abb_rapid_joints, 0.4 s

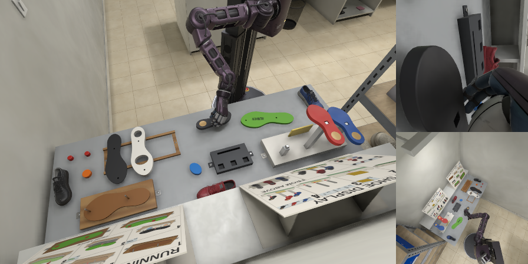R joints 70 125 -111 119 12 -50 57, 154 -615 845, -31 -56 -77, 88 -48 -1, 41, tips 13 12 105, 18 67 105, 3 65 105, -10 60 102, -23 62 92. Torso joints 602. Base. Camera 488 -1078 1640, -37 39 -84, 77 64 -4
MoveAbsJ [70.2,124.8,-111.1,118.9,12.4,-49.7,56.6], vmax, fine, tool0;
g_MoveTo 40.7;
Set_thumb [12.6,12.4,104.6];
Set_index [18.1,66.8,105.0];
Set_middle [2.9,64.6,105.1];
Set_ring [-10.3,59.8,101.9];
Set_little [-23.0,61.9,91.6];
Set_torso [602.4];
Set_base [0.0,0.0,0.0];

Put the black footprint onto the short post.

MoveAbsJ [60.6,127.0,-96.5,118.7,19.2,-34.2,43.8], vmax, fine, tool0;
g_MoveTo 25.6;
Set_thumb [13.1,24.9,102.6];
Set_index [17.1,60.8,104.0];
Set_middle [3.9,59.6,104.1];
Set_ring [-10.4,59.7,101.9];
Set_little [-23.0,61.7,91.6];
Set_base [0.1,0.2,0.0];
